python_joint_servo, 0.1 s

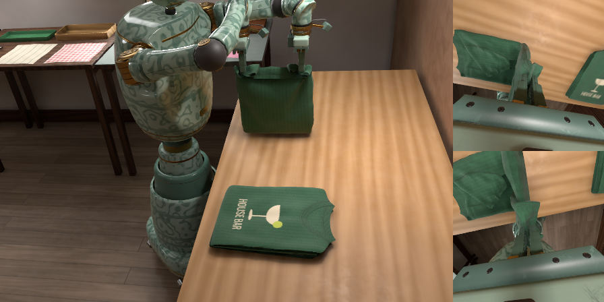R joints 112 9 -80 111 147 -119 127, 330 20 307, 0 0 -100, 30 -95 0, 7. L joints 105 18 -78 80 143 -133 -52, 526 78 307, 0 -1 -100, 29 -96 1, 7. Torso joints 317. Base. Camera 1022 -1352 993, -42 72 -56, 89 44 -10
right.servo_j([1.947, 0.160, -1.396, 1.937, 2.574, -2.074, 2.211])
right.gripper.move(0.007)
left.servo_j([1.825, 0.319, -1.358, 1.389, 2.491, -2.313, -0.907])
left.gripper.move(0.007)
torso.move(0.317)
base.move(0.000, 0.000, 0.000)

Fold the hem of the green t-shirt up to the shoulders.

right.servo_j([1.949, 0.213, -1.398, 1.970, 2.585, -2.077, 2.194])
right.gripper.move(0.004)
left.servo_j([1.828, 0.265, -1.360, 1.340, 2.478, -2.307, -0.908])
left.gripper.move(0.005)
base.move(-0.004, 0.014, 0.000)
